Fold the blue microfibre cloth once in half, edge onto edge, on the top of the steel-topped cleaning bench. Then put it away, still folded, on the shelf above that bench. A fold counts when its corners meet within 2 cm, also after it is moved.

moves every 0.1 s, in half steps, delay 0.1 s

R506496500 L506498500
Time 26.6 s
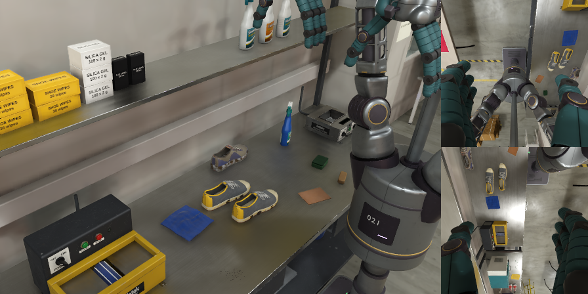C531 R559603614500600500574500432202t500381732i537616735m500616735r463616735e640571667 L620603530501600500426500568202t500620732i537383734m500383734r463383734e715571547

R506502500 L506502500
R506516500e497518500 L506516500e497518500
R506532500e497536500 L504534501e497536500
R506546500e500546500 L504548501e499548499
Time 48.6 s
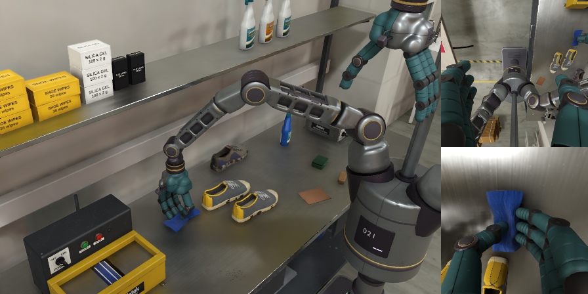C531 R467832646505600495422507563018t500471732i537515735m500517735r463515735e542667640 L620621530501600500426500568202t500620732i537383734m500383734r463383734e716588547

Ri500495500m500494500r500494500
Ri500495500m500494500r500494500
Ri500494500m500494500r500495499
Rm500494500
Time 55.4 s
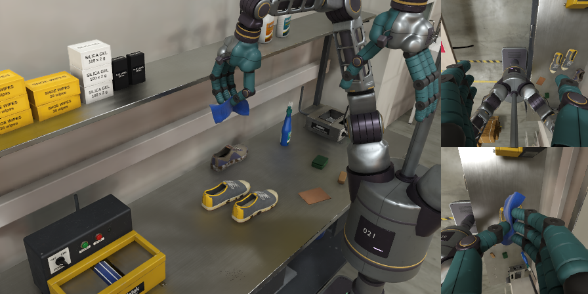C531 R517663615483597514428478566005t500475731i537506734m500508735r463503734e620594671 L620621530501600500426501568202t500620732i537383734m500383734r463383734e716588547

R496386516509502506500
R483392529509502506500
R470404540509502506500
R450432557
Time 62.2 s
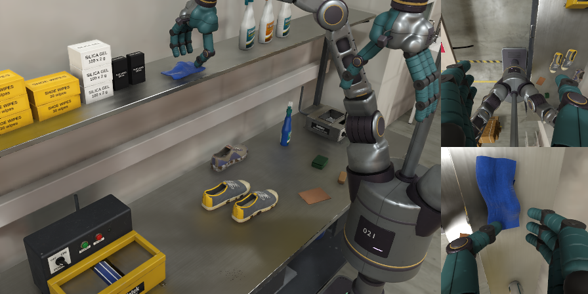C531 R477652675478596520430470565060t500454732i537543735m500542735r463543735e605597654 L620621530501600500426500568202t500620732i537383734m500383734r463383734e716588547

hold
R507494498
hold
hold
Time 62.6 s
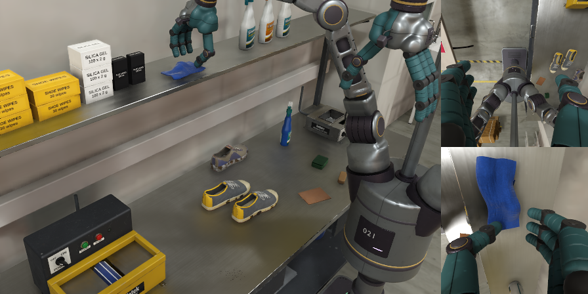C531 R477652675478596520430470565060t500454732i537543735m500542735r463543735e605597654 L620621530501600500426501568202t500620732i537383734m500383734r463383734e716588547

hold
hold
R504500499
R506504500
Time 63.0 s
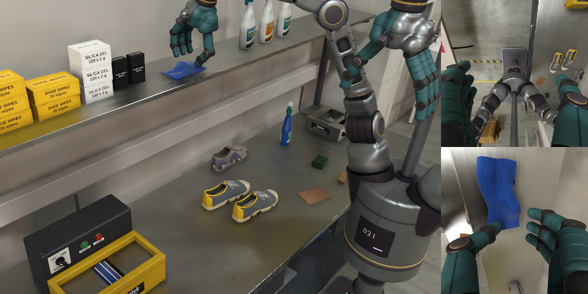C531 R478652675478596520430470565060t500454732i537543735m500542735r463543735e605597654 L620621530501600500426500568202t500620732i537383734m500383734r463383734e716588547

R504504501
R504500501
hold
hold
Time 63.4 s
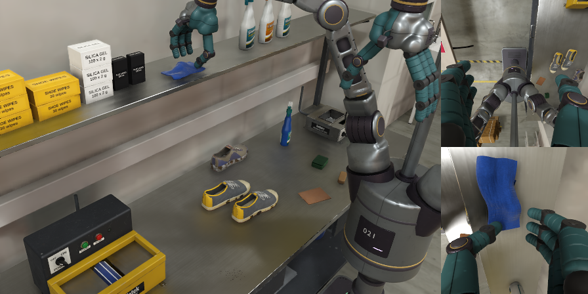C531 R478653675478596520430471565060t500455732i537543735m500542735r463543735e605597654 L620621530501600500426500568202t500620732i537383734m500383734r463383734e716588547

hold
R509498503
R514498505
R523498511
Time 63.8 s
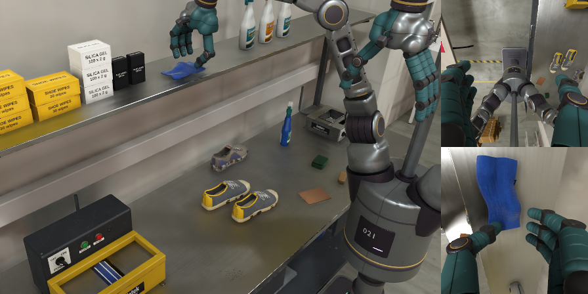C531 R478653675478596520430471565059t500455732i537543735m500542735r463543735e605597654 L620621530501600500426500568202t500620732i537383734m500383734r463383734e716588547

R527498515t500499500
R529498517
R529500514
R521500510t500498500
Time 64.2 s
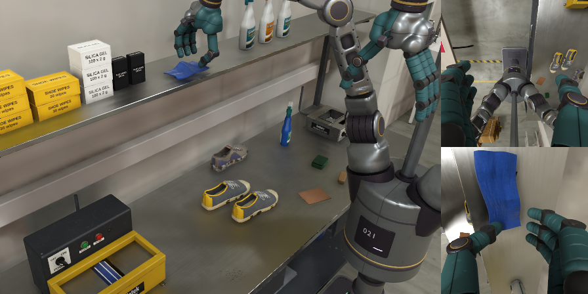C531 R482653677478595520430470565058t500456731i537543735m500542735r463543735e610595660 L620621530501600500426500568202t500620732i537383734m500383734r463383734e716588547

R513500504
Rt500497501
Rt500497501
Rt500496501
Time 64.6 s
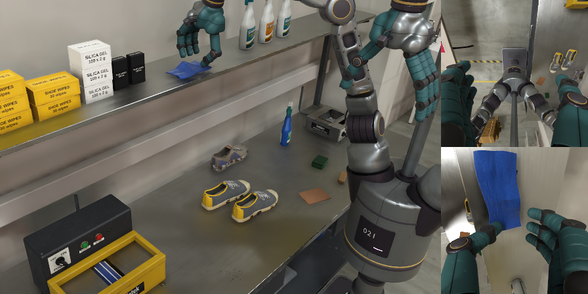C531 R484653678478596520430471565058t500456731i537543735m500542735r463543735e612595663 L620621530501600500426500568202t500620732i537383734m500383734r463383734e716588547

R509498503
R514498508
R521498512t500495501
R527500515
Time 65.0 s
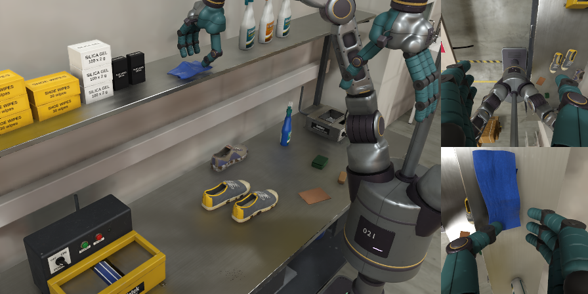C531 R485653679478596520430471565059t500455731i537543735m500542735r463543735e613595664 L620621530501600500426500568202t500620732i537383734m500383734r463383734e716588547

R531500519t500496502
R533500521
R530500521t500496502
R527502518t500496501
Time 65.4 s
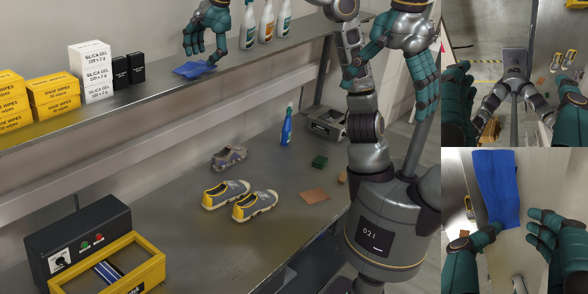C531 R490653683478595520430470565060t500455732i537543735m500542735r463543735e618595671 L620621530501600500426500568202t500620732i537383734m500383734r463383734e716588547

R521502512
hold
hold
hold
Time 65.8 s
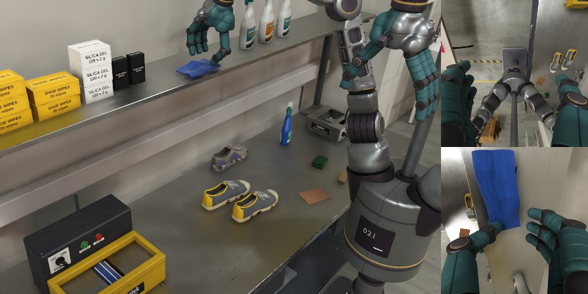C531 R493653685478596519430471565059t500455732i537543735m500542735r463543735e621595676 L620621530501600500426500568202t500620732i537383734m500383734r463383734e716588547

R511500505
R520500517
R532500531
R540500542
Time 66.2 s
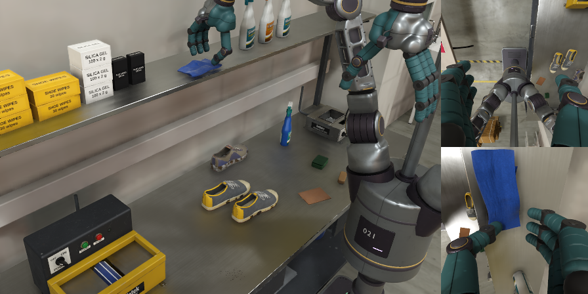C531 R495653686478596520430471565060t500455732i537543735m500542735r463543735e622595677 L620621530501600500426500568202t500620732i537383734m500383734r463383734e716588547

R542500543t500496501
R536500538
R524500526
hold
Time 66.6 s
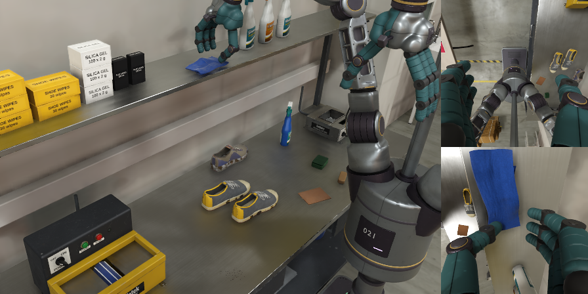C531 R502653694478596519430470565060t500454732i537543735m500542735r463543735e629597686 L620621530501600500426500568202t500620732i537383734m500383734r463383734e716588547

hold
Rt500496500
hold
R506494500 L506492503
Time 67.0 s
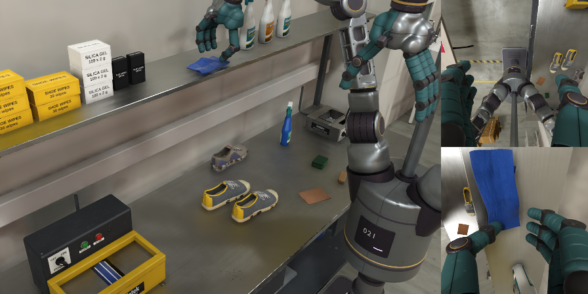C531 R502653695478596519430471565060t500454732i537543735m500542735r463543735e630597687 L620621530501600500426500568202t500620732i537383734m500383734r463383734e715588547

R506482500t500497501e499484499 L507480501e497484500
R506466500e499466499 L506464500e497466500
R506448500e496452496 L506448500e494454500
R507440501t500502500e494452492 L506442500e489456500
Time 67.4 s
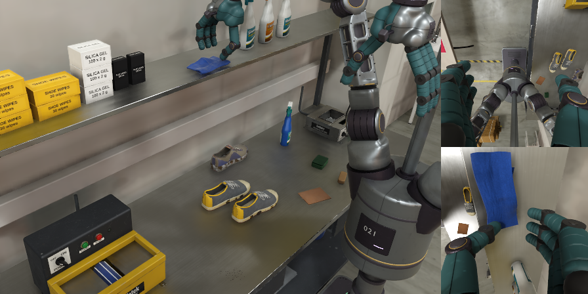C531 R502649695478596520430470565063t500451732i537543735m500542735r463543735e630594687 L620616530501600500426500568202t500620732i537383734m500383734r463383734e715585547

R504444501t500503499e493454493 L506446500e490458502
R503452500e494456494 L504454499e494458500
R503456500e494456494 L503458500e497458500
R506458500t500501500e497456497 L504458501e500458500
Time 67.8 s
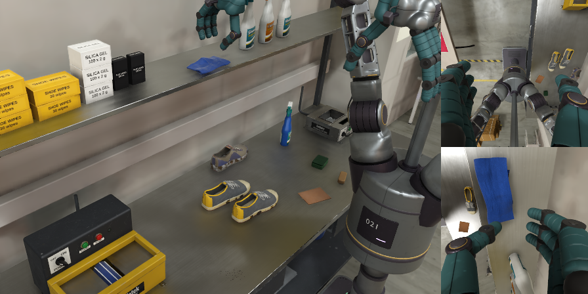C531 R502638695478596520430470565061t500453732i537543735m500542735r463543735e629584687 L620606530501600500426500568202t500620732i537383734m500383734r463383734e715576547

R506466500t500501500e500458500 L506468500e506456500
hold
hold
hold
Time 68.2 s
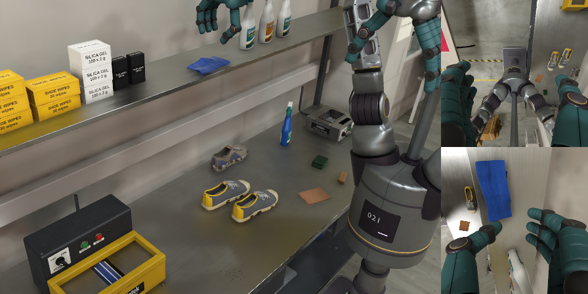C531 R502633695478596520430470565060t500454732i537543735m500542735r463543735e630576687 L620601530501600500426501568202t500620732i537383734m500383734r463383734e716568547

hold
L504494501
R504496499499500499500t500503500i500497500m500497500r500497500
R493500490494498494500t500509500i500491500m500495500r500491500
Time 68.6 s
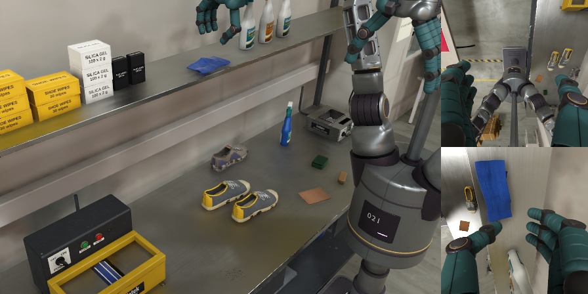C531 R502633695478596520430470565060t500454732i537543735m500542735r463543735e630577687 L620601530501600500426500568202t500620732i537383734m500383734r463383734e716569547

R480506483491496489500t500510500i500495500m500495500r500495500
R470508476490496487500t500505500i500495500m500495500r500495500
R467508474491496489500t500504500i500496500m500495500r500496500
R470506476491496489500t500501500i500499500m500499500r500499500
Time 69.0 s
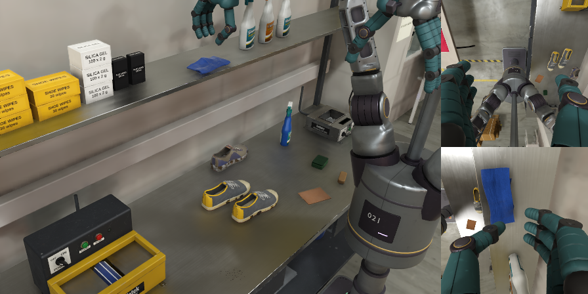C531 R497635691486598512426481565045t500463732i537536734m500536734r463536734e621575676 L620601530500600500426500568202t500620732i537383734m500383734r463383734e716569547

R473504479491496489500t500503500i500499500m500499500r500499500
R473504482493496490500t500499500
R474506481493496490500t500502500i500498500m500498500r500498500e410536435
R474508481491496492500t500500501e410544452
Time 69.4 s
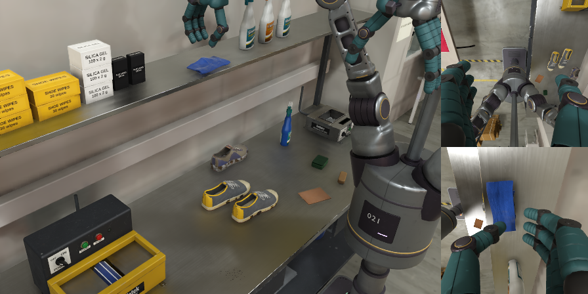C531 R491637686494600505423492563042t500464732i537534734m500535734r463534734e603578656 L620601530501600500426500568202t500620732i537383734m500383734r463383734e716568547

R473510479490496490500t500502500i500499500m500499500r500499500e409554470
R474514481490496487500t500499500m500499500
R476518482491496489500
R486526486493498493500t500499500
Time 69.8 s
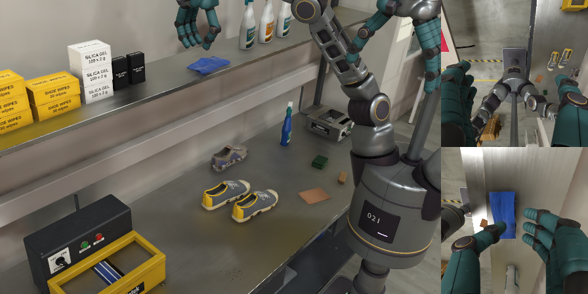C531 R485640682503600498421504561040t500465732i537533734m500533734r463533734e584589650 L620601530500600500426500568202t500620732i537383734m500383734r463383734e716568547

R497528492
R506514497
hold
hold
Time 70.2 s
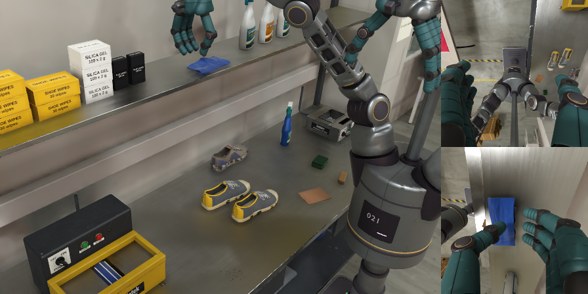C531 R483645680506600496421507560040t500464732i537533734m500533734r463533734e579593650 L620601530501600500426501568202t500620732i537383734m500383734r463383734e716568547

hold
R503498500
hold
R507498501500506500500
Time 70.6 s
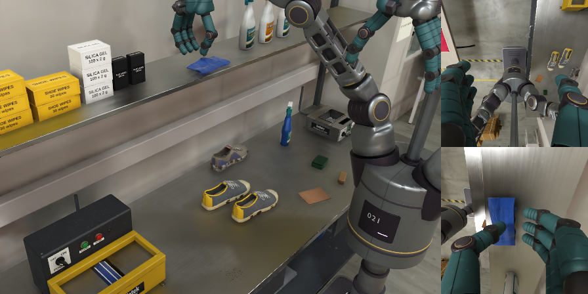C531 R482645680505600496421507560040t500464732i537533734m500533734r463533734e579593650 L620601530501600500426500568202t500620732i537383734m500383734r463383734e716568547

R509496503501514501500
R511496505501530501500
R514496505501546501500
R514500508501562501500 L506498500
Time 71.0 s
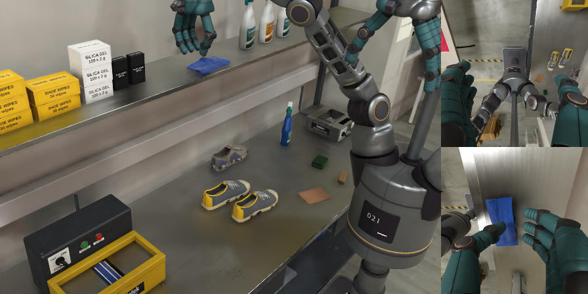C531 R483645681504600496428506569040t500464732i537533734m500533734r463533734e581592649 L620601530501600500426501568202t500620732i537383734m500383734r463383734e716568547

R516502510503574503500
R519502512503584503500
R519502512503588503500e517486480
R519502512504588501500
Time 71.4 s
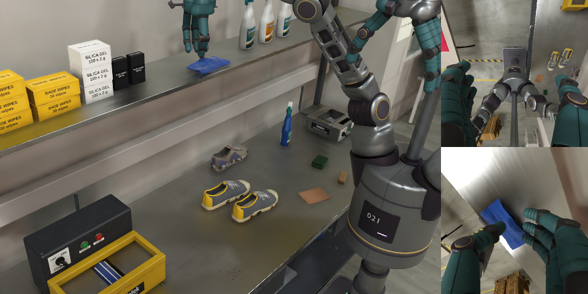C531 R485647683501600496479504598040t500464732i537533734m500533734r463533734e586588648 L620601530501600500426501568202t500620732i537383734m500383734r463383734e716568547

R517502511503586500500
R514500511504580499500
R514500511504570499500
R511500505503554500500
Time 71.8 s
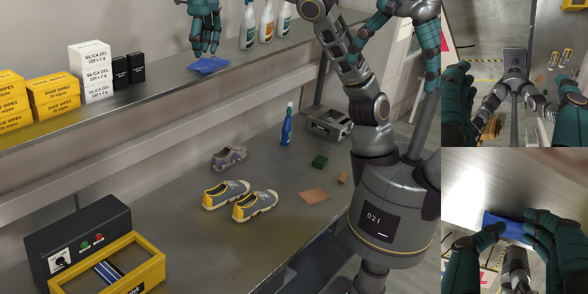C531 R488648686500600499539501592040t500464732i537533734m500533734r463533734e588586644 L620601530501600500426501568202t500620732i537383734m500383734r463383734e716568547

R511500505503538500500
R509496503501520499500
R507496501500508500500
hold
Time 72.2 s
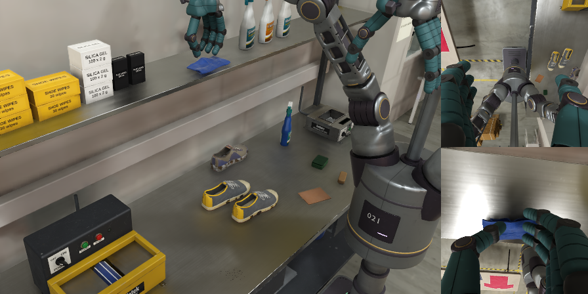C531 R489648687500600500561500580040t500464732i537533734m500533734r463533734e588586641 L620601530501600500426501568202t500620732i537383734m500383734r463383734e716568547

hold
hold
R506496500
hold
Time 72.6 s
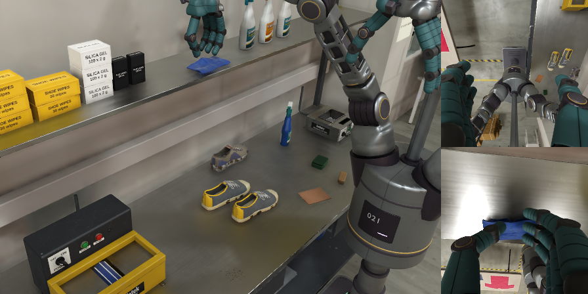C531 R489649687500600500561501580040t500464732i537533734m500533734r463533734e589585641 L620601530501600500426500568202t500620732i537383734m500383734r463383734e716568547

R507496501
hold
hold
hold
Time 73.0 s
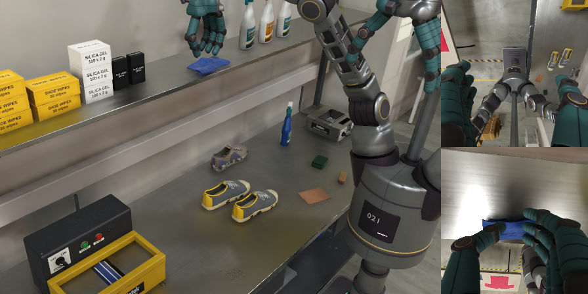C531 R489649687500600500561501580040t500464732i537533734m500533734r463533734e589585642 L620601530501600500426500568202t500620732i537383734m500383734r463383734e716568547

R499500496503500497500t500494500i500506500m500506500r500506500
R491504492504500496500t500489500i500511500m500512500r500511500
R486506489506500497500t500484500i500516500m500516500r500516500
R487506490506500497500t500484500i500516500m500516500r500516500
